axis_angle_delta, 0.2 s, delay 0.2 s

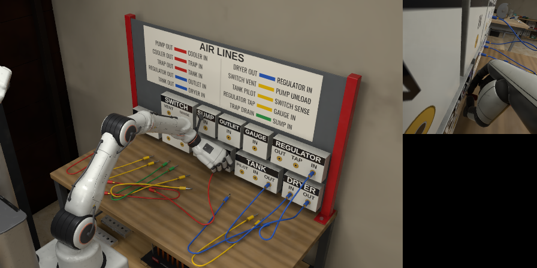R 826 -49 62, 46 1 -89, 1 -100 0, 0, tips 21 50 153, 27 78 157, 9 64 89, -14 61 79, -31 60 72. Base. Camera -510 -989 1251, 66 53 -53, 62 -78 0

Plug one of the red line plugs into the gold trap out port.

position: 0.2 0.0 -0.1; rotation: 0.41 0.23 0.88 0.2; gripper: 0.9; thumb: 0.0 -0.8 0.0; index: -0.2 0.9 0.0; middle: 0.0 -0.1 0.3; ring: 0.0 -0.1 0.2; little: 0.0 -0.1 0.2
base: 0.0 0.0 0.0
